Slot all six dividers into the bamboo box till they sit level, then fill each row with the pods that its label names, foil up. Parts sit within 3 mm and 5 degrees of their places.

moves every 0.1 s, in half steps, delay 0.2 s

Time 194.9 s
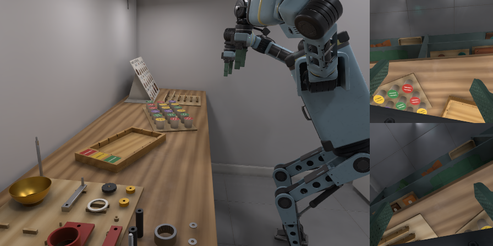C518 R565547622500600499465499406110e622504673 L558527516500600499465499406110e595481450

hold
B502500503
B507500513
B513501525
B519502537
B525503548
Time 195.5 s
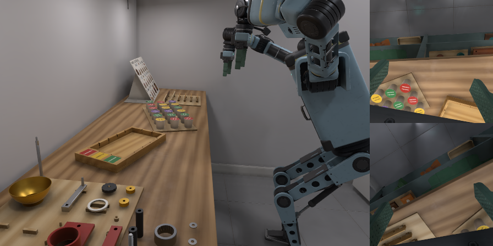C518 R560547619499600499469499405110e615504672 L557527513500600499469499405110e597481448

B531504558
B534504566
B537505571
B539505575
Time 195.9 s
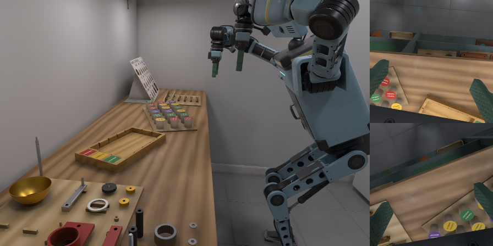C518 R538547601500600499485499401110e583504663 L553527496500600499485499401110e603481439

B539505576
B539505575
B538505572
B535505568
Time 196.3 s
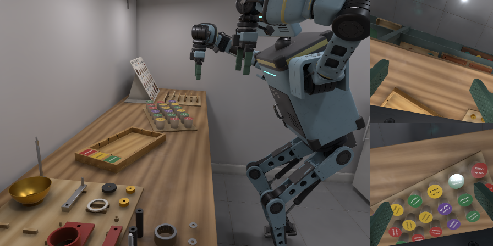C518 R517547576500600499505499400110e553504648 L552527475500600499505499400110e612481431

B531504561
B527503552
B522502541
B515502530
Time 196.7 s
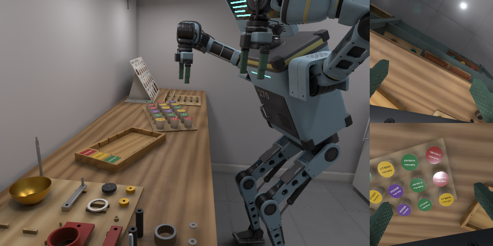C518 R500547544500600499527499404110e516504619 L556527454500600500527500404110e626481422

B509501518
hold
hold
hold
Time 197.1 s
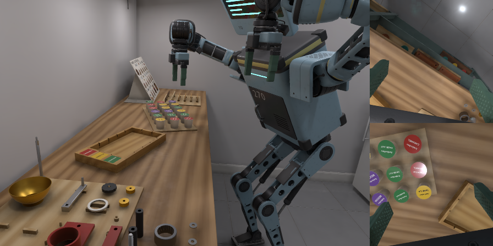C518 R497547534500600499533499406110e508504610 L558527448500600500533499405110e630481421

hold
hold
R497504519500506500500
R495508543500514500500
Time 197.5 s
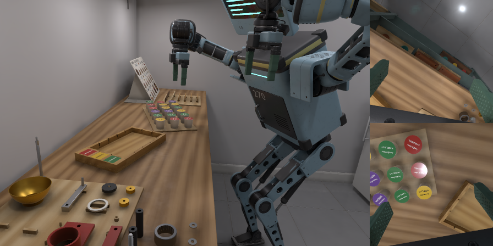C518 R497547535500600499533499405110e508504610 L559527448500600499532499405110e630481421

R491512563500522500500
R490516577500526500500
R488518589500530500500
R488520598500534500500e522510589
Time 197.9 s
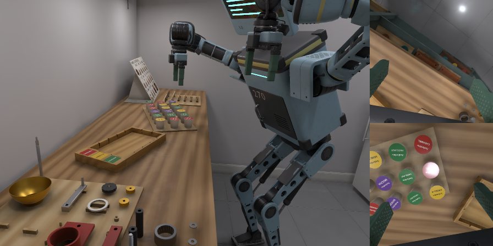C518 R495550547500600499518499402110e509506622 L558527448500600499532499405110e630481421

R487520602500536500500
R487520604502536501500
R487520604503534499500
R487520602501534498500
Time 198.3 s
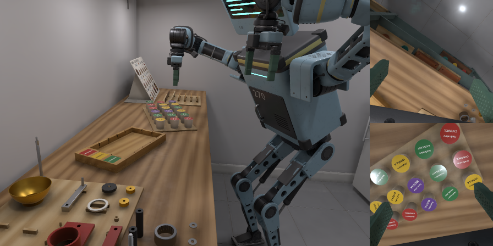C518 R492554569499600499492499400110e515510642 L558527448500600499532499405110e630481421

R487520602500534500500e546520575
R487520604502536501500
R487518604502536501500
R487522602503534499500
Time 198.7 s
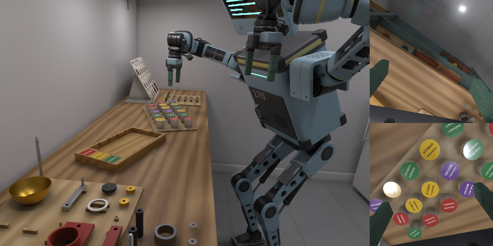C518 R490559592500600499466499406110e524515660 L558527448500600499532499405110e630481421

R487522602500534500500
R487520602500536500460
R489518603502536501460
R487520602502536501460
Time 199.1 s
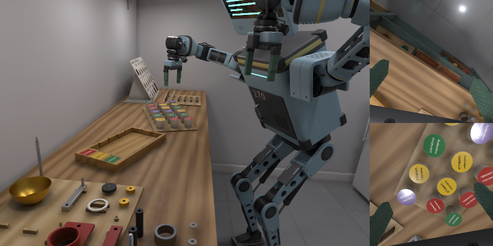C518 R487563614500600499442499418107e536522672 L558527448500600499532499405110e630481421

R487520602500534500460
R487520602501534498460
R487522602503536499462
R487522602502536501500
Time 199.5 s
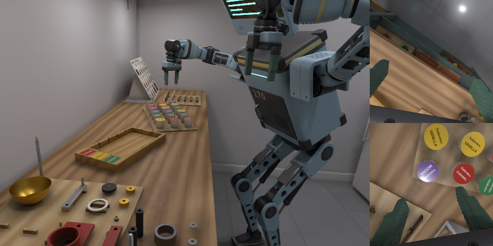C518 R484567634500600499425499434057e544526678 L558527448500600499532499405110e630481421

R489520603502534501500
R489520603502534501500
R487520602500536500500
R488520601500536500500
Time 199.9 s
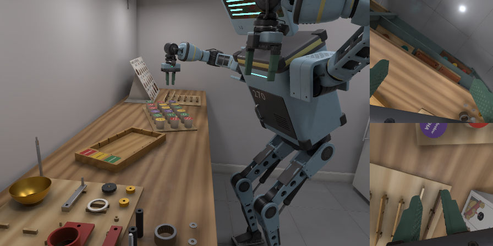C518 R481572656500600500410500456026e552530682 L558527448500600499532499405110e630481421

R488520601502534501500
R488520601502534501500
R489518592502532501500
R488516580502528501500
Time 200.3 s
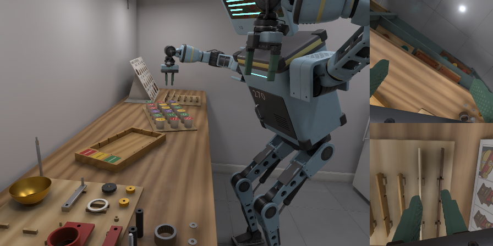C518 R478577682500600500401500485026e554531684 L558527448500600499532499405110e630481421

R491514563502522501500
R493510546500516500500
R496504525500508500500
hold
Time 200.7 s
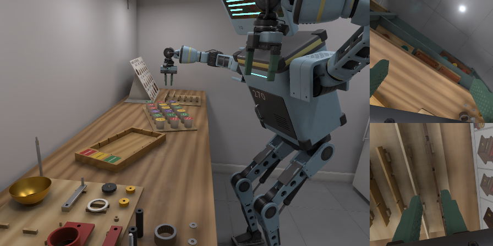C518 R476580697500600500400500503026e551531682 L558527448500600499532499405110e630481421

R500500500502500501500
hold
R500504500
R496524498
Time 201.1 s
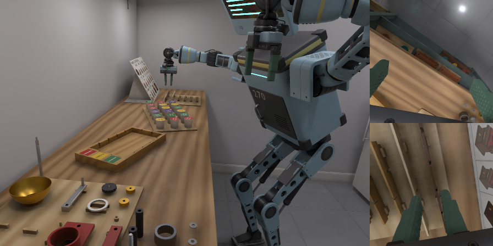C518 R476580698500600500400500504026e551531682 L558527448500600499532499405110e630481421

R496546495497500501500
R495558493
R497562494499498502500
R497556494
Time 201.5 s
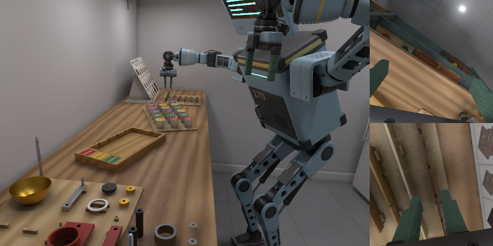C518 R476589697500600499400500504026e551532682 L558527448500600499532499405110e630481421

R497546496499500502500
R497534496
R499522497
R500510500
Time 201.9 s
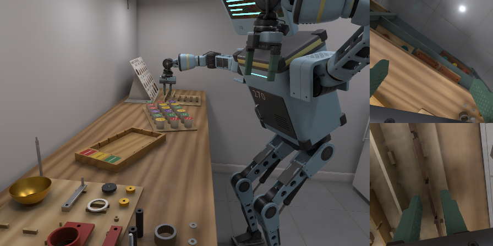C518 R475599696499600499400499504026e550533682 L558527448500600499532499405110e630481421

R500504500
hold
R500500500500500500474
hold
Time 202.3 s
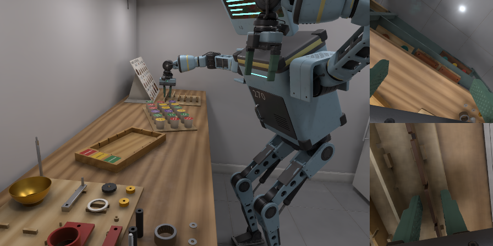C518 R475601696499600499400499504026e550533681 L558527448500600499532499405110e630481421

hold
hold
hold
hold
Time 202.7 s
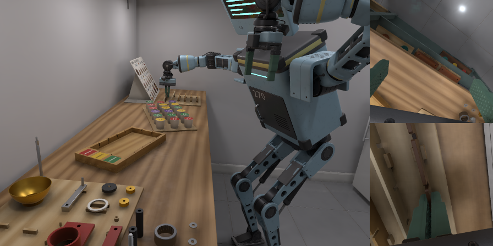C518 R475601696499600499400499504003e550533681 L558527448500600499532499405110e630481421

R500480500
R501456498
R500436491
R498430478500502500500
R497436451500504500500
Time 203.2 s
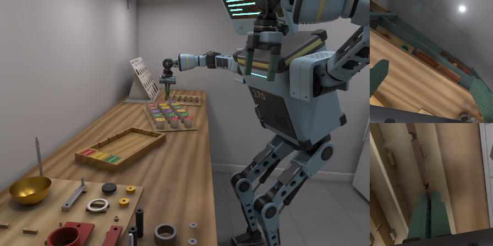C518 R475594695499600499400499504003e551532682 L558527448501600499532499405110e630481421

R497452421501506498500
R498472403501506498500
R497490396500506500500
R496498395498508499500
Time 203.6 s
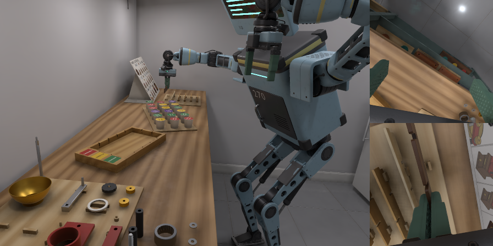C518 R475582682499600499400499507003e552531682 L558527448501600499532499405110e630481421

R496500395497508501500
R497500393499506502500
R497498393500506500500e469494486
R497498393498506499500e461490479
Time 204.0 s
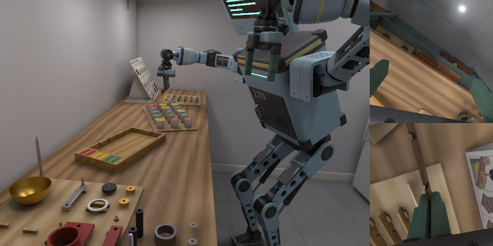C518 R474581662499600499401499512003e549531681 L558527448501600499532499405110e630481421

R497498393498506499500e459492475
R497500393500506500500e454494471
R497498393499506502500e452494467
R497498393499506502500e450492462
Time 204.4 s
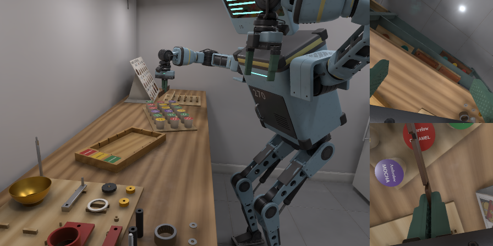C518 R474581636499600499402499517003e539529675 L558527448501600499532499405110e630480421

R497498393500508500500e447490455
R498498394500508500500
R498498394497506501500
R497498393497506501500
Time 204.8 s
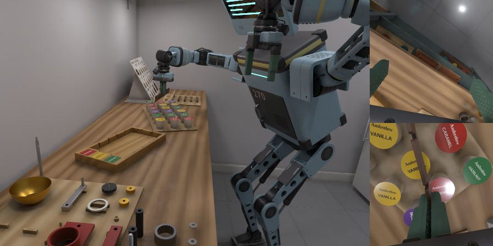C518 R473580613499600499403499523003e527527665 L558527448501600499532499405110e630481421

R497498393500506500500
R497500393500506500500
R498500394500506500500e457490429
R498498394499506502500
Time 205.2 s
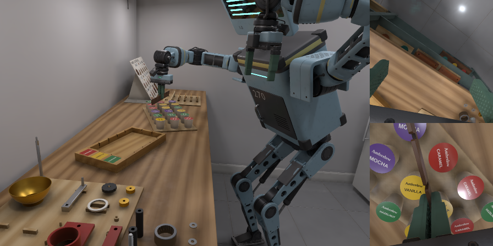C518 R473580592499600499404499527003e519527655 L558527448501600499532499405110e630481421

R498496394499506502500
R498500394498508499500
R497500393498508499500
R497498396500506500500
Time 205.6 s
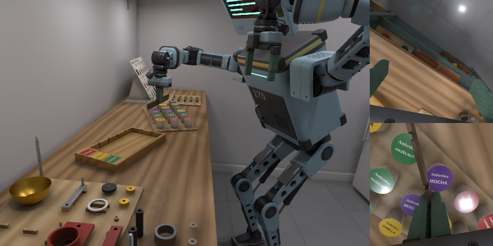C518 R472579569499600499405499532003e509526637 L558527448500600499532499405110e630481421

R498498394499506502500
R498498394499506502500e491490404
R499498397500506500500e497490401
R499498406500506500500
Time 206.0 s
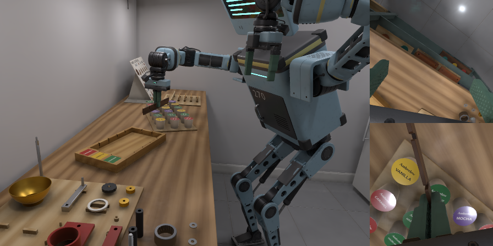C518 R472579543499600499407500537003e504525611 L558527448501600499532499405110e630481421

R500500416499506502500
R500500434499504502500
R500500450
R499500472498502499500
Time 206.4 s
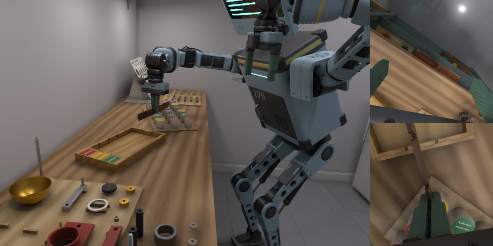C518 R471579525499600499409500541003e504525595 L558527448501600499532499405110e630481421

hold
hold
hold
hold
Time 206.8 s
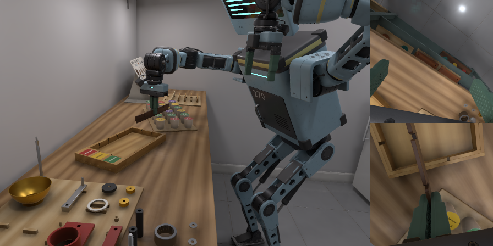C518 R471579518499600499409500543003e506525588 L558527448501600499532499405110e630481421

B503504500
B508510500
B514518501
B520524501
